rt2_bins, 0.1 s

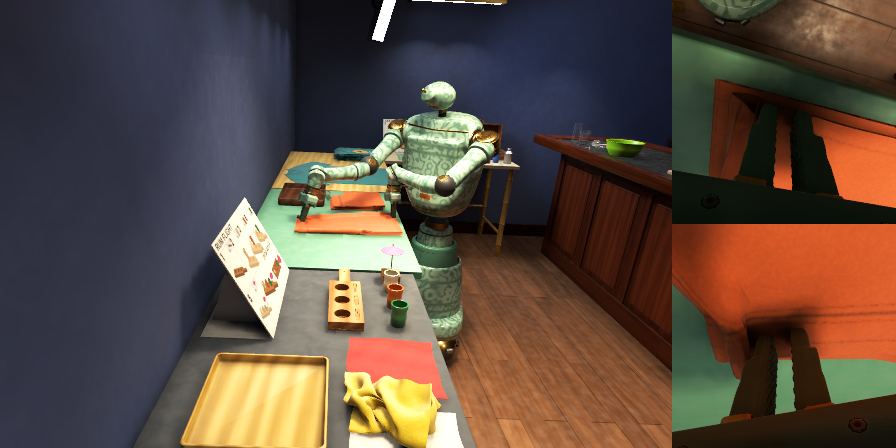R 685 -310 25, 27 -15 -95, 48 87 0, 12. L 297 -77 19, -4 4 -100, 69 72 0, 12. Base. Camera 2022 1105 691, -70 -63 -33, -68 73 4

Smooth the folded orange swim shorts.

0 128 128 128 128 128 128 226 128 128 128 128 128 128 227 128 128 128
